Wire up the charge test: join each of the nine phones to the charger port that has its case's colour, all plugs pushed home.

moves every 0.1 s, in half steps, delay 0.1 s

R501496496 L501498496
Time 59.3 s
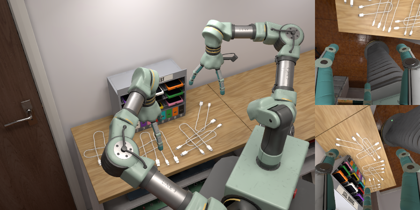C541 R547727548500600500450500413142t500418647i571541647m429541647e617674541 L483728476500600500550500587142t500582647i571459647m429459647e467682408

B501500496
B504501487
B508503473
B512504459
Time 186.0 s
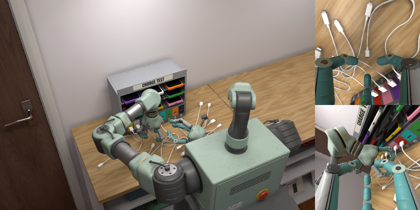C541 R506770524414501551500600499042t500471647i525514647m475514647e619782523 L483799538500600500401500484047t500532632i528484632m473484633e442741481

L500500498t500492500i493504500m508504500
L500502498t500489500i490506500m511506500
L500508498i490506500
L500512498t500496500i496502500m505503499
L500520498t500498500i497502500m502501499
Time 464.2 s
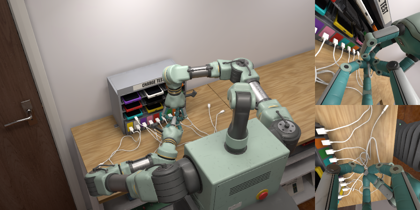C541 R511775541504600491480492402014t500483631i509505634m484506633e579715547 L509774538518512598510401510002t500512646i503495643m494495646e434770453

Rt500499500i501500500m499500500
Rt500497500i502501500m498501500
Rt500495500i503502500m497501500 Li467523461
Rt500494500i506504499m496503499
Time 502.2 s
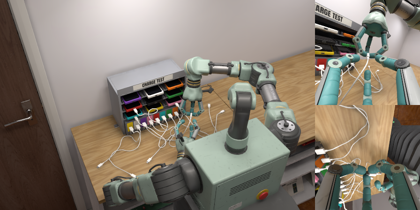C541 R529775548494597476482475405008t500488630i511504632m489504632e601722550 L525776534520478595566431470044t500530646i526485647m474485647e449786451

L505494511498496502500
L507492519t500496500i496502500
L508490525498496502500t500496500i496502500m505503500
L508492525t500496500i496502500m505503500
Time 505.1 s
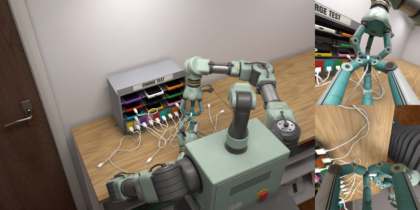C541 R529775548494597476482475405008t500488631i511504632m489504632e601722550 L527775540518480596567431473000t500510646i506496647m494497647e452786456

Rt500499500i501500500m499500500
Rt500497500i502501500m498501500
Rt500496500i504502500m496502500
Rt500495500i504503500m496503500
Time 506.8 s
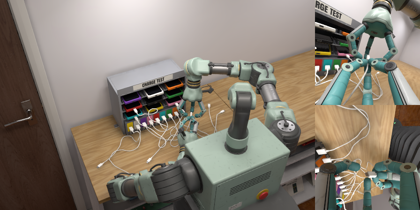C541 R529775548495598479482479404038t500473633i524513632m476513632e601722550 L527775540518480596562426474000t500510647i505495647m494497647e452786456

R497496493533500493500 L500494498475514418500
R499498496529500494500 L500492498473516407500
L500494498469516403500
R500496498510500497500 L500494498470514401500
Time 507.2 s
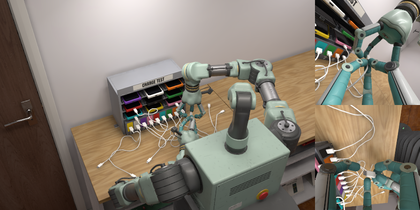C541 R528775548499600496482496402038t500473633i524513632m476513632e599718550 L527774540517486597523404482000t500510647i505495647m494497647e454790452

L502494500470512401500
L502494500470510401500
L502494498469508403500t500483490i480513484
L500494498472508411500m523513483e531526478
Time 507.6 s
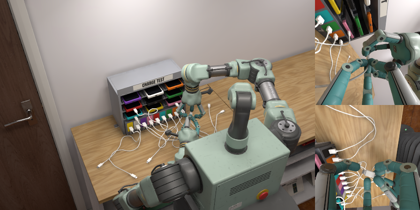C541 R528775548500600499482499402038t500473633i524513632m476513632e598717550 L527774541518493598469405499000t500510647i505495647m494497647e459795446

R500498498 L500494498478506428500t500482490i479514484
L500494498483504447500
L500496498490502468500
hold
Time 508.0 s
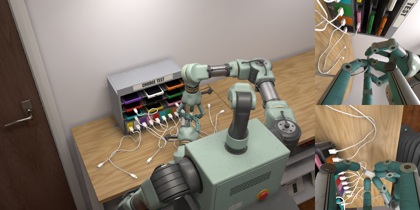C541 R528775548500600499482499402038t500473633i524513632m476513632e598717549 L527774541520498598435424511000t500510647i505495647m494497647e463799443

hold
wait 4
L500500498
hold
hold
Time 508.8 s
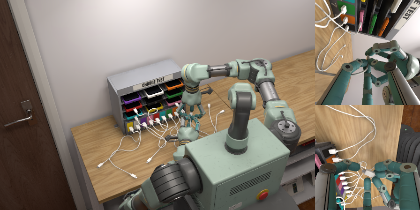C541 R528775548500600499482499402038t500473633i524513632m476513632e598717550 L527774541520498598432427512000t500510647i505495647m494497647e464800442

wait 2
R500496500501496496500t500506500i496499500m504498500
R500496502503490494500
R498496500503490494500m504498500
R498496498t500503500i496498500m504498500
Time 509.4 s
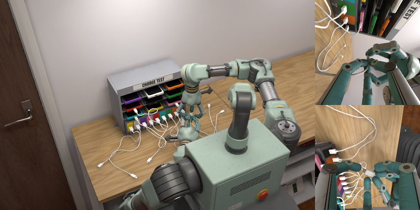C541 R528775549502600500484500401031t500478633i521512632m479512632e597717549 L527774541520498598432427512000t500510647i505495647m494497647e464800442

Rt500502500i496498500m504498500
Rt500503500m504498500
Rt500503500i496498500m504498500
Rt500504500i496498500m504498500
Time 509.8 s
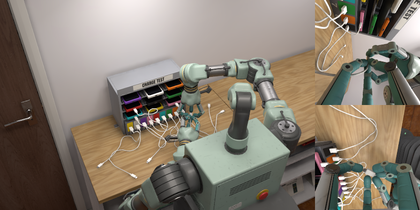C541 R528775549503600500486501401024t500480633i517510632m483510632e597717549 L527774541520498598432427512000t500510647i505495647m494497647e464800442

Rt500504500i496498500m504498500
Rt500499500i496498500m504498500
Ri496497500m504498500
Rt500501499i499499499m501499499
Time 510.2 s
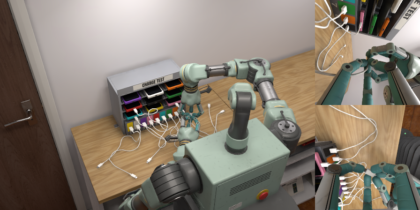C541 R528775549503600500486501401016t500483633i514508633m487508633e597717549 L527774541520498598432427512000t500510647i505495647m494497647e464800442

Rt500505498i496498497m504498497
Rt500507497i494497495m507497495
Rt500505497m507497495
hold
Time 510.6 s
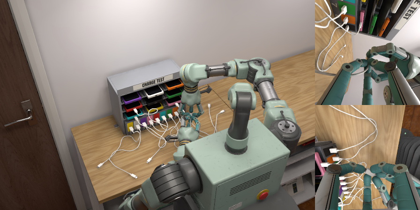C541 R528775549503600500486501401014t500485632i514507632m487507633e597717549 L527774541520498598432427512000t500510647i505495647m494497647e464800442

Rt500503498i493498496
Lt500487492i484511487m518510486
Lt500501497i499502495m502501495
Lt500513499i514494499m487492499
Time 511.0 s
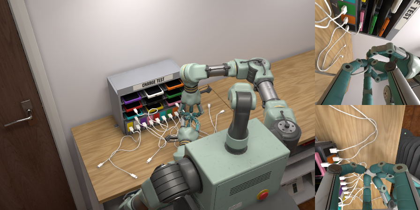C541 R528775549503600500486501401013t500486632i514506632m487506632e597717549 L527774541520498598432427512000t500510646i505495646m494497647e464800442

Lt500516500i517492500m483490500
Lt500516502i519491502m482489502
Lt500507501i510495501m490494501
Ri492499496m508499496 Li503498501
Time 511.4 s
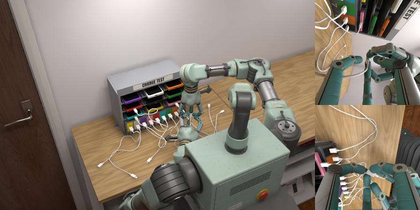C541 R528775549503600500486501401013t500486631i514506632m487506632e597717549 L527774541519498598432427512033t500526646i522488646m481489646e464800442

Ri492500496 Lt500499500m496498501
Lm496498502
Rt500501500 Lm495497502
hold
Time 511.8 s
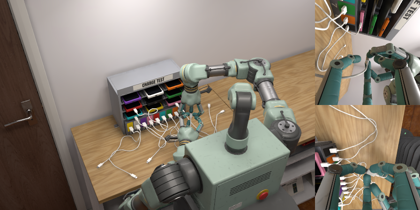C541 R528775549503600500486501401013t500487631i514506632m488506632e597717549 L527774541520498598432427512035t500526647i523487647m480488646e464800442

Ri492501496 Lm495497502
L501498496501500508500m494497502
Rm508499495 L501498494503498519500
L500498488506496541500m494496502
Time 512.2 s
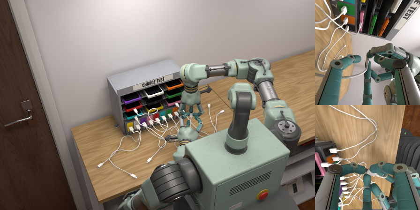C541 R528775549503600500486501401013t500487631i514506632m488506632e597717549 L527774541520498598434426512035t500526647i523487647m479488646e464800442

Ri491501496 L498500484509494564500
L497500479512492583500
Rt500499500m507500496 L497500477513490591500m497498501
Rt500501499i494497496m506498496 L497500479512492583500m502501500
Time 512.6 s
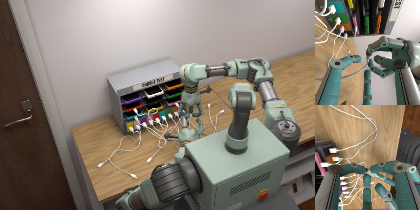C541 R528775549503600500486501401013t500487631i514508632m487506632e597717549 L527775538517499599462408506039t500526647i523487647m474485648e461797445

Ri494496496 L496500483509494564500m504502499
L497500490506496541500
L499498494m503502499
hold
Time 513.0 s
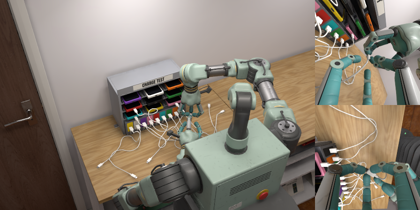C541 R528775549503600500486501401013t500487631i514507632m487505632e597717549 L526775536513500599496400500037t500526647i523487647m477486647e458794448

hold
hold
L500498500499504504500t500498500i498501500m502501500
L499498506499506506500t500495500i496503500m505503500
L499498520499508508500i496503500
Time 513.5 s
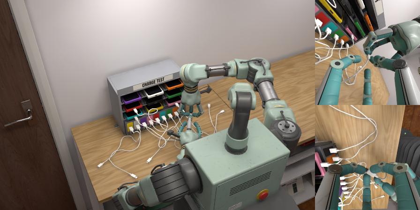C541 R528775549503600500486501401013t500487631i514507632m487505632e597717549 L526775536514500599498400500035t500525647i522487647m478487647e458794448

L503498533499508506500t500495500i495503500m505503500
L505498535499506504500t500495500i495503500m505503500
L506498531t500495500i495502500m505503500
L505498521t500495500i495503500m505503500
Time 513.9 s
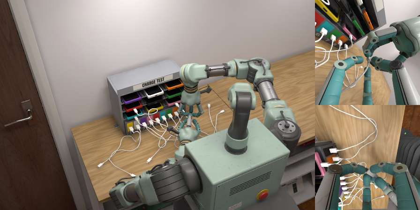C541 R528775549503600500486501401013t500487631i514507632m487505632e597717549 L527775542518501598501400501020t500518647i516491647m485491647e455790453

L504498515t500495500i495503500m505503500
Lt500495500i495503500m505503500
Lt500501500i495503500m505503500
Lt500501500i499501500m505503500
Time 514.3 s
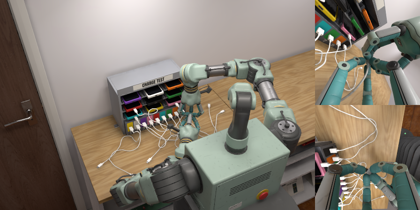C541 R528775549503600500486501401013t500487631i514506632m487505632e597717549 L527775544518501598501400501010t500514647i511494647m490494647e456790454

Lt500492496i490506494m510506494
Lt500476486i474515479m525515479
Lt500470481i468519471m531519470
Rt500502498i493499496 Li472519475m527519474
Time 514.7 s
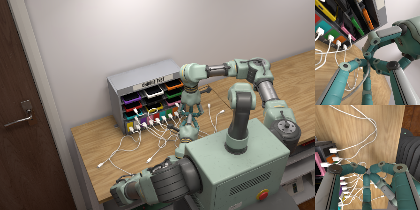C541 R528775549503600500486501401012t500487631i514506632m487505632e597717549 L527775544518501598501400501003t500513646i506495645m495495645e456790454

Ri493498496 Li474518477
Li475519477m525519476
hold
Rt500502499
hold
Li476520477m525520476
hold
Rt500501499i495498497m505499498
Ri498499499m502500499 Lt500472481m524521475
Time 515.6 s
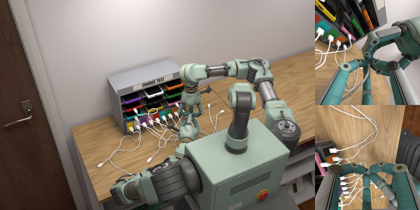C541 R528775549503600500486501401012t500487631i514507632m487505632e597717549 L527775544518501598501400501002t500513646i506495644m495495645e456790454

Rt500499500i501500500m499500500
Rt500498500i502501500m498501500
Rt500496500i503502500m497502500 Lt500471481i477521478m524521476
Rt500495500i504503500m496503500
Rt500487501i510507501m490507501
Rt500485503i511507501m488509501 Lt500470480m523521477
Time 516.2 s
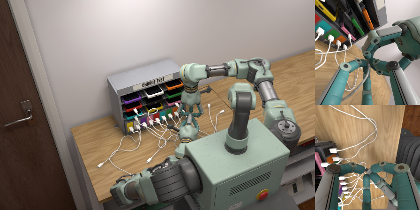C541 R528775549503600500486501401019t500483631i516508632m485506631e597717549 L527775544518501598501400501002t500513646i506495644m495495645e456790454

Rt500487502i509506500
Rm494505500 Lt500470479i478521479m523522477
R500496498t500498499
R502488500i501501500
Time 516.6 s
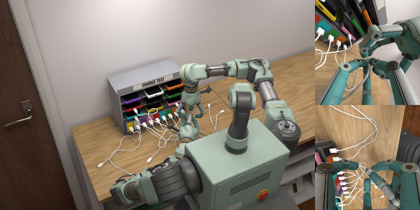C541 R528775549503600500486501401046t500468633i527515633m474515632e597717549 L527775544518501598501400501002t500513646i506495645m495495645e456790454

R507480507
R522468517
R540460528500504500500 L500496498t500469478i479521479m522522477
R561462539500514500500 L499496504498494500500
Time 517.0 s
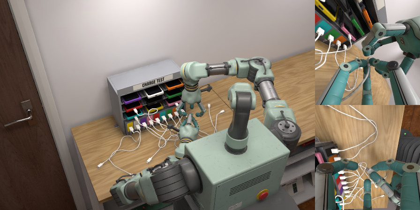C541 R529773550503600500486501401048t500468633i528516632m473516632e598715549 L527775544518501598501400501002t500513646i506495645m495495645e456790454

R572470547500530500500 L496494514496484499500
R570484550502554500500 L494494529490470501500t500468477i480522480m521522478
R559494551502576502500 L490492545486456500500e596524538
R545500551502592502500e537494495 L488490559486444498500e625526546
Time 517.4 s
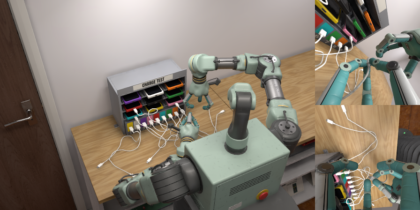C541 R539768557503600500473501404048t500468633i528516632m473516632e607712549 L527775546512503599501400503002t500512646i506495645m495495645e460791456

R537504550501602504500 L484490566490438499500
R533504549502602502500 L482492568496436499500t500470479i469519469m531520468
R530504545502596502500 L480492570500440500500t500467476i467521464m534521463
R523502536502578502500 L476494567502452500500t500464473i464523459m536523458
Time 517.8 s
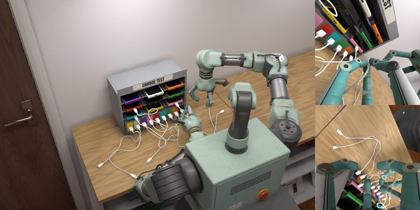C541 R546769565501600500429500430048t500468633i528516632m473516632e613710548 L523774556481509598498400509002t500512646i505495644m495495645e480795463

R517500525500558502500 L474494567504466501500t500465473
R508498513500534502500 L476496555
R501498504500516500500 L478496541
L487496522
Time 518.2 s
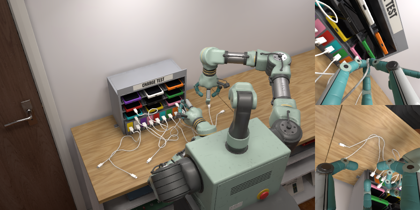C541 R549770571500600499408499460048t500468633i528516632m473516632e615708547 L519774567460507591497400507002t500512645i505494644m496494645e493792470

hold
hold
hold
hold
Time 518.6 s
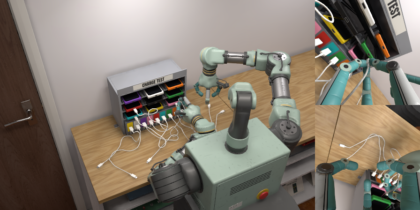C541 R549770571500600500407500462048t500468633i528516632m473516632e615708547 L518774570459507591497400506002t500512645i505494644m496494645e492791471

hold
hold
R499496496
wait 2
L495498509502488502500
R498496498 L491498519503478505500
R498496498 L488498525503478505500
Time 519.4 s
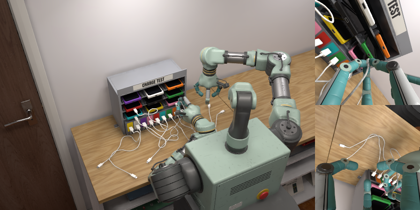C541 R549770571500600500407500462048t500468633i528516632m473516632e615708547 L517774571457506590498400506002t500512645i505494644m496494645e493791472

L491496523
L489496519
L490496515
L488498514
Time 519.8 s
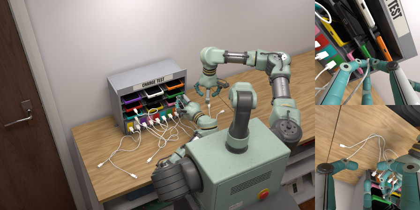C541 R549770571500600499407500462048t500468633i528516632m473516632e615708547 L516774575449504586499400505002t500512645i505494644m496494645e498788475

L488498516
L487498518
L482498524
L480498527
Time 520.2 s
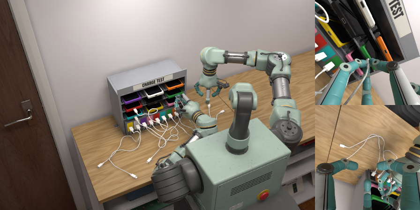C541 R549769570500600500407500462048t500468633i528516632m473516632e615708547 L515774576450504586499400504002t500511645i505494644m496494645e498787476

L477498531
L478498529
hold
L486498516502500500500
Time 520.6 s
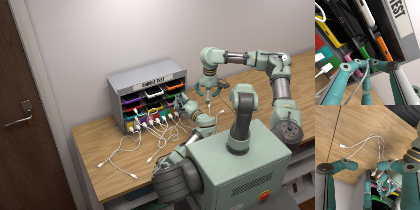C541 R549769570500600500407500462048t500468633i528516632m473516632e615709547 L514774578450504586499400504002t500510644i505493644m496494644e497786477

L488500510504500501500
L491500505506500503500
L494500501506500503500
L494500501
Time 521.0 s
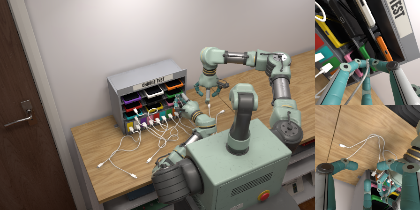C541 R549769571500600500407500462048t500468633i528516632m473516632e614709547 L514774578450502587499400502002t500511645i505494644m496494644e497786477

hold
hold
hold
Le490490511
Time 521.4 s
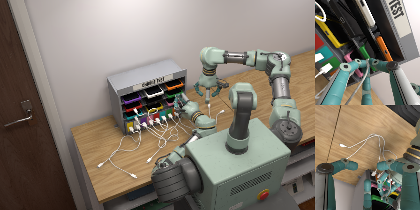C541 R549769571500600500407500462048t500468633i528516632m473516632e615708547 L514774578450501587500400501002t500511645i505494644m496494644e497787476

Le484484516
Le477476523
R502502500 Lt500481489i479514483m521515482
R509510507500498500500 L494498501t500499500i499500500m501500500
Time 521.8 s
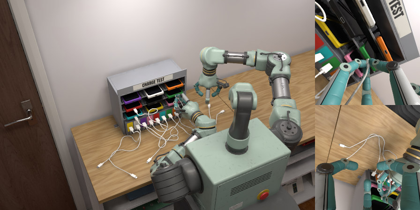C541 R549769571500600500407500462048t500468633i528516632m473516632e615708547 L514774578450501587500400501002t500511645i505494644m496494644e495786477

R522524517500496500500 L496498497t500501500i501499500m499499500e491490509
R538542532500492500500 L499498494t500502500i502499500m498499500
R554560544500488500500 L505498482t500503499i502499499m498499499
R567574554500486500500 L515498466t500508500i508497500m491496500
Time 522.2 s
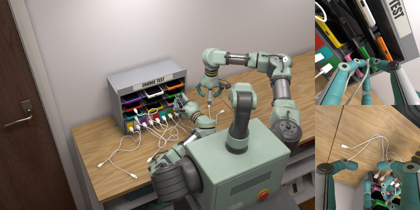C541 R553774574500600499408499460048t500468633i528516632m473516632e617711547 L514774577450501586500400501008t500514646i507492645m493492645e493784479

R574580559502484500500 L528498443495500495500t500519500i517493501m483492501
R578584562502484500500 L541498425485500490500t500526501i524489502m476489502
R576582559502484498500 L547498410474502484500t500528501i527487502m473487501
R573578557502484498500 L546496404468506481500t500527501i527486501m473486501e548538458
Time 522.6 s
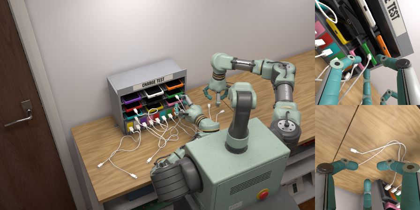C541 R566789585500600499413499451048t500468633i528516632m473516632e624723546 L520775567450508586496400508056t500540646i529482646m471482647e497789473

R560566549502486498500 L534494402468516481500t500525500i526486500m474486500e518536458
R545548537502490500500 L516492405478530485500t500515500e474534456
R529530522 L497488407489544490500m490495499e418530450
R515514510 L481486410501554494500e368520447
